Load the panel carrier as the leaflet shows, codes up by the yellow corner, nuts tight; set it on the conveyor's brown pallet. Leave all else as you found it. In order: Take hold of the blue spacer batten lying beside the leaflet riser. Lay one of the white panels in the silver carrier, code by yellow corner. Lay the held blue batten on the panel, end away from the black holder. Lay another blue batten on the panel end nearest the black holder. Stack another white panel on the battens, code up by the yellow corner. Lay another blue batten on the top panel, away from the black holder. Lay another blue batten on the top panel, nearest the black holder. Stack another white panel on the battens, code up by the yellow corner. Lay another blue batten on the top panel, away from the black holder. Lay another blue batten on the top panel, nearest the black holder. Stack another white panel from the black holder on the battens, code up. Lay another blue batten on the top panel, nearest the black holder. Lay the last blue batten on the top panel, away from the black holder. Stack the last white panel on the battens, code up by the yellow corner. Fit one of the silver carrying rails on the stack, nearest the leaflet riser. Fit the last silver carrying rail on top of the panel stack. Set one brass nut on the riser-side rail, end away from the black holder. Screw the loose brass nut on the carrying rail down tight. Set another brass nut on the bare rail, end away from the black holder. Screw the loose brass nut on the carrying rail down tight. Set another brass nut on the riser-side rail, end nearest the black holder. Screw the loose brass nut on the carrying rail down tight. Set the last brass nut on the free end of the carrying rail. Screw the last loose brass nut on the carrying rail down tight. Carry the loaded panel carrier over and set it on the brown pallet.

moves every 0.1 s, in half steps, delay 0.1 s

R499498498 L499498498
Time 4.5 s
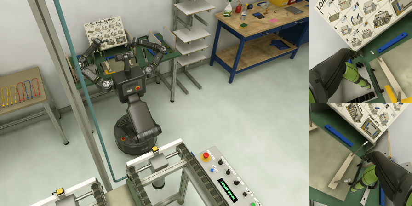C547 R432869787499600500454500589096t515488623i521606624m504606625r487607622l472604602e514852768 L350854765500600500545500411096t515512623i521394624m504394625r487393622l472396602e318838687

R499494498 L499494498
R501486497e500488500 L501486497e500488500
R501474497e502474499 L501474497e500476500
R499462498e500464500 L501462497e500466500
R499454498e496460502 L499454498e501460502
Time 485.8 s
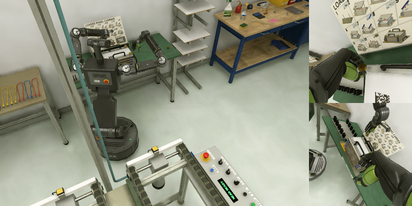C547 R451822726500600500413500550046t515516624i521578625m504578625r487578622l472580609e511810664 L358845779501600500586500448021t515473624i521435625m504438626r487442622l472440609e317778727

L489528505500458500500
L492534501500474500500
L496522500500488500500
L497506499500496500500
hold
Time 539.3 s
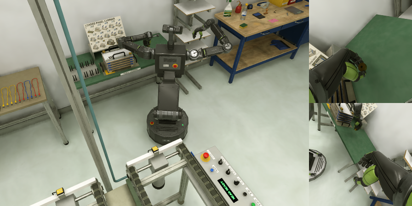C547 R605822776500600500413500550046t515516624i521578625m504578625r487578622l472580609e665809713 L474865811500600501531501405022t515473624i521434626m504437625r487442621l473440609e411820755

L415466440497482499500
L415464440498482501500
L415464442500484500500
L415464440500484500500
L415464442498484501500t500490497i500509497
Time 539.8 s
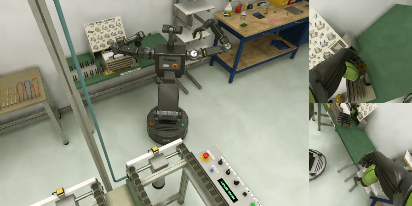C547 R605822776500600500413500550046t515516624i521578625m504578625r487578622l472580609e665809713 L451856795501600501546500411022t515473624i521434626m504437625r487442621l473440609e400820728

L415464442498484501500
L415464442500482500500e498520401
L417466441500482500500e502530406
L418466443498484501500
L416464444498484501500
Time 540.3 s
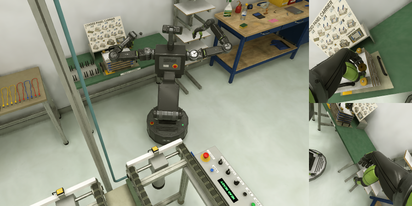C547 R604821776500600500413500550046t515516624i521578625m504578625r487578622l472580609e665809713 L428846779501600501559500419022t515473624i521435625m504438625r487442621l473440609e400826701

L416466444498480501500
L418468443500468500500e516502439
L420472442500456500500e517478437
L428478445498446501500e516452444
L433480448498440501500e520440453
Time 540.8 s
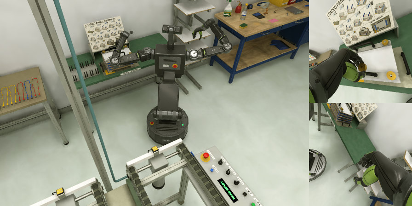C547 R604821776500600500413500550046t515516624i521578625m504578625r487578622l472580609e665809713 L406839764501600500583499444022t514473624i521435625m504438625r487442621l473440609e404823684

L434482449499438503500e520436455
L432488450499442503500e521444467
L422500452500456500500
L414518453500470500500
L415536457500484500500
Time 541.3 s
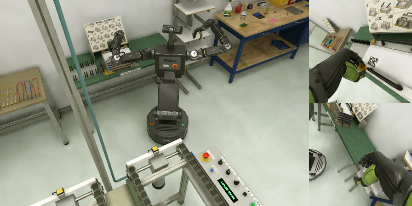C547 R605822776500600500413500550046t515516624i521578625m504578625r487578622l472580609e665809713 L385838750501600500599499487022t514473624i521435625m504438625r487442621l473440609e410812673

L427550465
L453558480
L480556493
L496534500
L502510504
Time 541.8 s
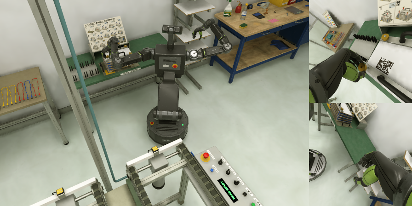C547 R604821776500600500413500550046t515516624i521578625m504578625r487578622l472580609e665809713 L373851745501600500599499489022t514473624i521435625m504438625r487442621l473440609e414814667

hold
hold
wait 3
L504498505
hold
hold
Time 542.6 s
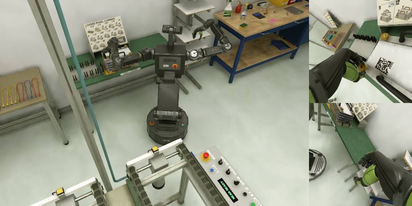C547 R604821776500600500413500550046t515516624i521578625m504578625r487578622l472580609e665809713 L374852745501600500599499489022t514473624i521435625m504438625r487442621l473440609e413814667

hold
L499502503
L496504502
L494506502499500503500
L496504502
